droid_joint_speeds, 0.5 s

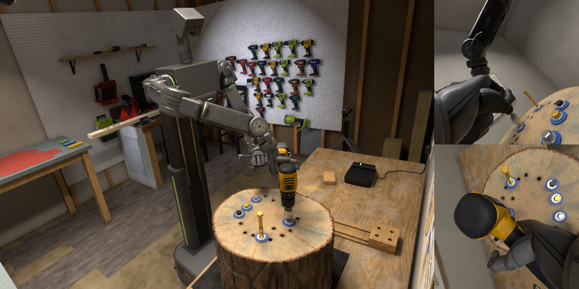R joints 92 25 -117 72 -108 40 24, 711 -125 1110, 82 44 -37, -18 -41 -89, 29, tips 27 19 95, 18 84 101, 5 38 76, -8 29 70, -25 43 67. L joints 21 9 -47 82 -44 4 65, 542 -119 1054, 54 -61 -57, -38 43 -82, 0, tips 29 -55 86, 17 -35 54, 5 -34 54, -8 -32 49, -18 -31 46. Torso joints 923. Base. Camera 1113 -817 1566, -69 61 -38, 70 71 -12

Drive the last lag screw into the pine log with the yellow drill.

[0.29, 0.24, 0.01, 0.27, 0.19, 0.16, -0.14, 0.83, 0.000, 0.000, 0.000, 0.000, 0.000, 0.000, 0.000, 0.000, 0.000, 0.000, 0.000, 0.000, 0.000, 0.000, 0.000, 0.44, 0.18, -0.56, 0.37, 0.18, -0.65, 0.30, 1.00, 0.000, 0.000, 0.000, 0.000, 0.000, 0.000, 0.000, 0.000, 0.000, 0.000, 0.000, 0.000, 0.000, 0.000, 0.000, -0.001, 0.000, 0.000, 0.000]
